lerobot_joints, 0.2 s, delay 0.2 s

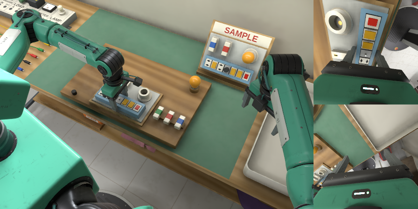R joints 111 56 -104 95 -78 92 -126, 604 -361 219, 0 1 -100, -28 -96 -1, 110. L joints 82 37 -90 122 82 -89 5, 457 109 64, 0 -1 -100, -98 -18 0, 62. Torso joints 567. Camera 68 -448 942, 43 40 -81, 64 -77 -4
{"right_j1.pos": 111.4, "right_j2.pos": 56.1, "right_j3.pos": -104.3, "right_j4.pos": 95.0, "right_j5.pos": -77.9, "right_j6.pos": 92.2, "right_j7.pos": -126.2, "right_grip.pos": 100, "left_j1.pos": 81.8, "left_j2.pos": 37.5, "left_j3.pos": -89.7, "left_j4.pos": 121.8, "left_j5.pos": 81.7, "left_j6.pos": -89.1, "left_j7.pos": 4.9, "left_grip.pos": 56, "t1.pos": 566.6}

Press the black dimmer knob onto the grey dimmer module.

{"right_j1.pos": 111.4, "right_j2.pos": 56.1, "right_j3.pos": -104.3, "right_j4.pos": 95.0, "right_j5.pos": -77.9, "right_j6.pos": 92.2, "right_j7.pos": -126.2, "right_grip.pos": 100, "left_j1.pos": 83.9, "left_j2.pos": 40.7, "left_j3.pos": -87.5, "left_j4.pos": 124.6, "left_j5.pos": 85.0, "left_j6.pos": -90.9, "left_j7.pos": 4.2, "left_grip.pos": 57, "t1.pos": 566.5}
